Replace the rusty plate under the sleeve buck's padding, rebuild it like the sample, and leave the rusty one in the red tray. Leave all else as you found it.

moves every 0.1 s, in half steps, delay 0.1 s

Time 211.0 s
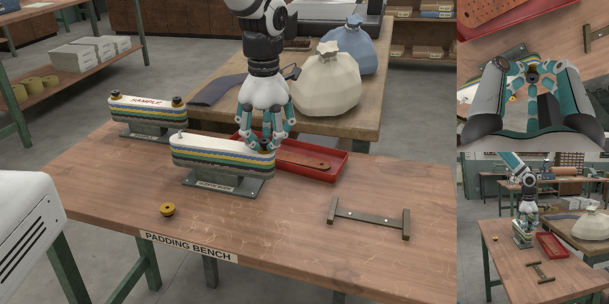C532 R513600421500600500489500401038t500473646i524493646m516522646r484521646l475492645e462471363

R498498499500396500500
R499498497500396500500
R499498497500398500500
R499498497502398501500
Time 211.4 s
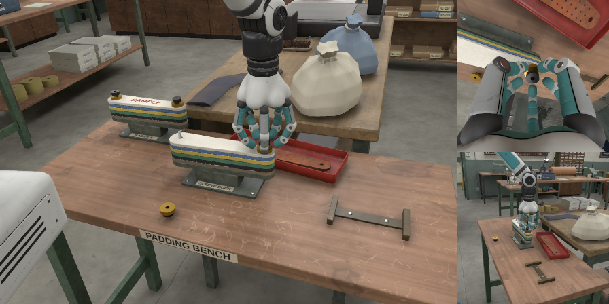C532 R513600421500600500561500421038t500473647i526492646m516522646r484522646l474492646e462471363

R498498499502396501500
R499498497500396500500
R499498497500398500500
R498498499500398500500
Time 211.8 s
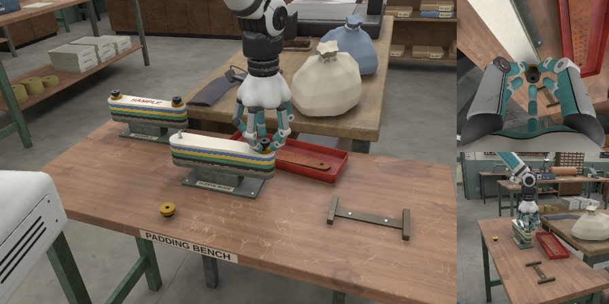C532 R513600421500600500599500486038t500473647i526492646m516522646r484522646l474492646e462471363

R498498499500396500500
R499498497500396500500
R501498498500398500500
R501498498501398498500
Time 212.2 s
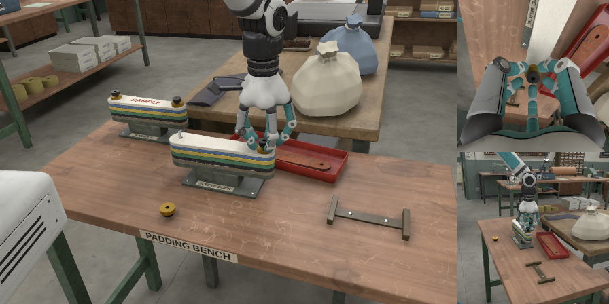C532 R513600421500600500581500559038t500473647i526492646m516522646r484522646l474492646e462471363

R498498499500396500500
R498498499500396500500
R498498499500398500500
R499498497500398500500
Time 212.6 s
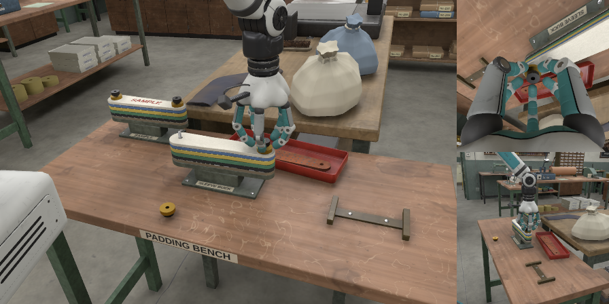C532 R513600421500600500517500599038t500473647i526492646m516522646r484522646l474492646e462471363

R499498497500396500500
R499498497500396500500
R499498497501398498500
R498498499501398498500
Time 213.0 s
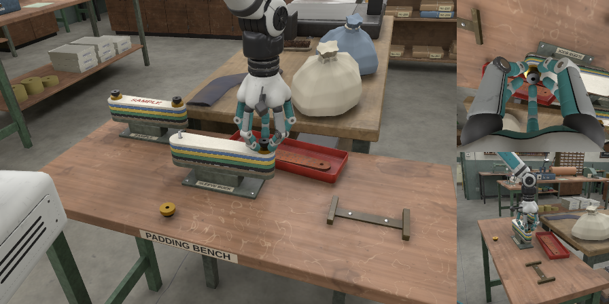C532 R513600421500600500443500582038t500473647i526492646m516522646r484522646l474492646e462471363

R498498499500396500500
R499498497500396500500
R499498497500398500500
R499498497500398500500
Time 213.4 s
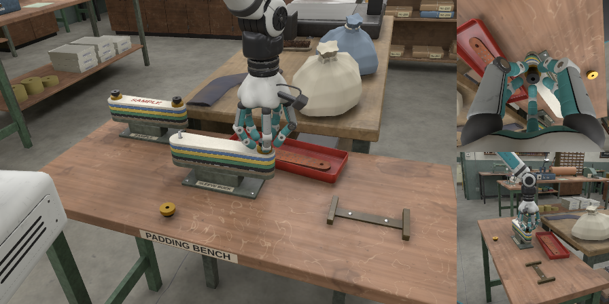C532 R513600421500600500402500520038t500473647i526492646m516522646r484522646l474492646e462471363

R498498499500396500500
R498498499500406500500
R498498499500424500500
R501498498501448498500
